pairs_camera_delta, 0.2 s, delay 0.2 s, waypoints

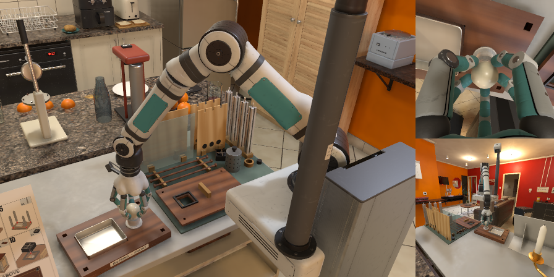R -239 226 1212, -5 85 52, 100 6 0, 41, tips 0 -29 146, 28 -9 147, 17 23 148, -16 23 147, -27 -9 147. Base. Camera 935, 5 -85 -53

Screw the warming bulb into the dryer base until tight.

position x=+0 y=-1 z=+0 rotation rx=+0.0 ry=-0.1 rz=+0.0 grip=+9 thumb thumb_x=+0 thumb_y=-6 thumb_z=+0 index index_x=+5 index_y=-2 index_z=+0 middle middle_x=+4 middle_y=+5 middle_z=-1 ring ring_x=-4 ring_y=+5 ring_z=+0 little little_x=-6 little_y=-2 little_z=+0 | base forward=+1 left=+0 turn_left=+0.0
